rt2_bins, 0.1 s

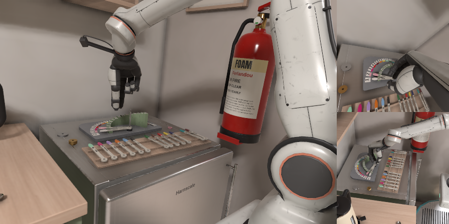R 681 66 137, 1 1 -100, 84 -54 0, 16, tips 21 48 176, 34 85 178, 9 86 178, -14 57 94, -31 55 85. Base. Camera -49 430 321, 74 -63 -24, -62 -78 11

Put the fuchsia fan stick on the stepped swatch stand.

0 113 138 121 127 127 97 227 128 128 128 128 126 129 128 127 128 128 128 128 128 128 128 128 128 128
